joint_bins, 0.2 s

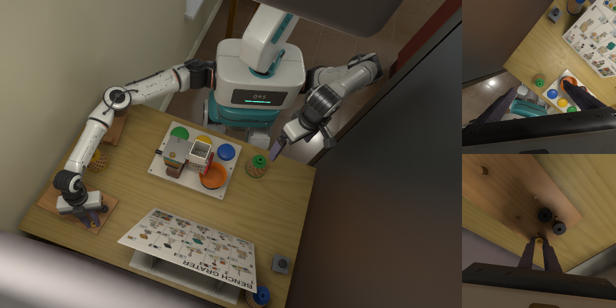R joints 106 60 -117 44 -66 71 -29, 575 -594 26, 30 6 -95, -17 99 1, 20. L joints 151 8 -117 63 -30 107 -101, 400 60 359, 0 0 -100, 50 -87 0, 128. Torso joints 329. Base. Camera 790 -242 1171, -40 13 -91, 2 99 13

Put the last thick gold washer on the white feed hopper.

128 128 128 128 128 128 128 21 128 128 128 128 128 128 128 255 128 128 128 128
